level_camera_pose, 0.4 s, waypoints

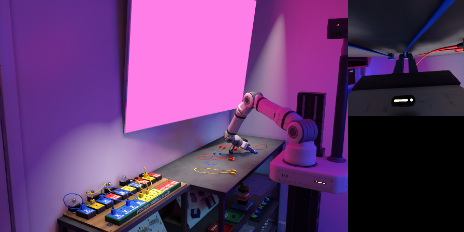R 551 636 2177, 78 53 33, -38 -1 92, 11. Base. Camera 654, 0 18 98, 100 0 0
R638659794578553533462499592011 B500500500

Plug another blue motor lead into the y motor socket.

R636624792579555527477486596000
